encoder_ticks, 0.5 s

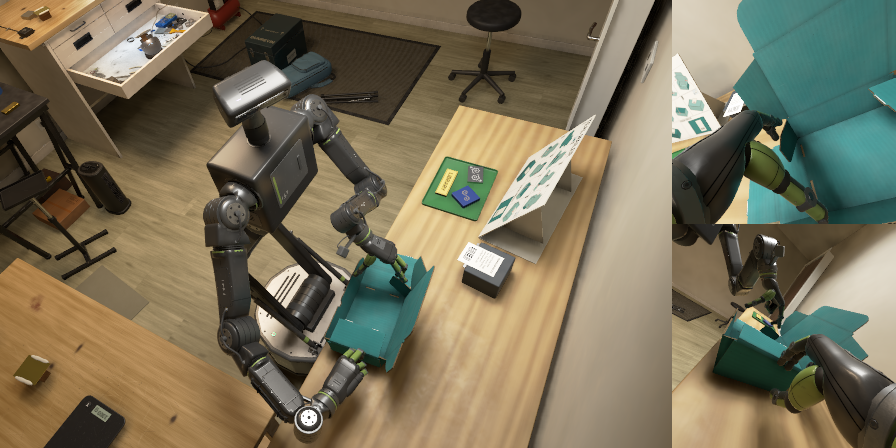R joints 33 45 -10 54 116 -101 -91, 464 -348 926, 5 60 -80, 12 79 60, 37, tips 15 21 124, 24 73 126, 6 73 125, -10 41 66, -21 39 59. L joints 41 -2 -60 109 -1 -112 76, 429 -78 953, 9 -16 -98, -97 -23 -5, 96, tips 35 33 112, 21 -111 122, 5 -85 120, -10 -38 58, -22 -38 54. Torso joints 452. Base. Camera 751 -705 2138, -36 49 -79, 87 47 -11
2429,2562,1932,2661,3373,896,1013,37,15,21,124,24,73,126,6,73,125,-10,41,66,-21,39,59,2519,2022,1360,3289,2031,778,2918,96,35,33,112,21,-111,122,5,-85,120,-10,-38,58,-22,-38,54,452,0,0,2048

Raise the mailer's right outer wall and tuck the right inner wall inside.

2427,2561,1931,2664,3370,899,1012,36,15,21,124,23,71,125,6,73,125,-10,41,66,-22,40,59,2518,2022,1360,3289,2032,779,2918,96,35,33,112,22,-114,120,4,-93,125,-10,-38,58,-22,-38,54,452,0,0,2048
